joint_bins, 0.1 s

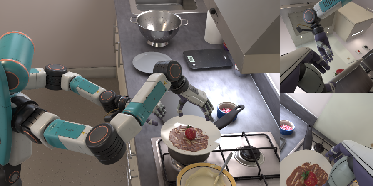R joints 29 109 0 94 82 -86 51, 428 -595 215, 2 1 -100, 64 -77 1, 76, tips 15 2 122, 21 93 122, 4 93 123, -12 94 120, -28 93 103. L joints 85 -15 -86 82 -34 -17 108, 398 -459 134, 16 -89 -44, -8 43 -90, 31, tips 15 -25 122, 21 -71 123, 4 -71 123, -12 -71 120, -28 -74 108. Torso joints 286. Camera -715 -1235 1243, 64 49 -59, 63 -78 3

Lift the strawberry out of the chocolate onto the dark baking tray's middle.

131 127 126 129 128 127 126 208 128 128 128 128 128 128 128 128 128 128 128 128 128 128 128 128 128 128 128 128 128 128 87 128 128 128 128 128 128 128 128 128 128 128 128 128 128 128 128
